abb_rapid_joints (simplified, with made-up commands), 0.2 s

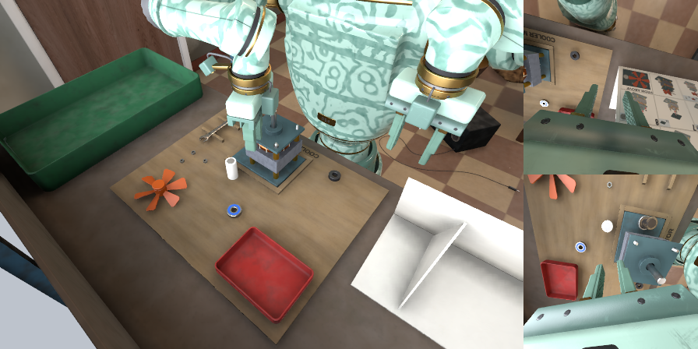R joints 108 10 -82 95 -127 121 110, 468 12 969, 1 0 -100, -92 -39 -1, 24. L joints 152 65 -117 137 151 -108 102, 353 260 1010, 1 0 -100, -1 100 0, 46. Torso joints 225. Base. Camera 777 320 1375, -47 -44 -76, -66 75 -3
T_ROB_R: MoveAbsJ [108.1,10.4,-82.2,94.9,-126.7,121.4,110.3], v10, fine, tool0;
T_ROB_R: g_MoveTo 23.9;
T_ROB_L: MoveAbsJ [152.2,65.3,-116.7,137.1,150.6,-108.1,102.1], v10, fine, tool0;
T_ROB_L: g_MoveTo 45.6;
Set_torso [225.0];
Set_base [0.0,0.0,0.0];

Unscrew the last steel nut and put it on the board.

T_ROB_R: MoveAbsJ [105.7,8.1,-78.6,96.5,-131.0,126.1,136.8], v150, fine, tool0;
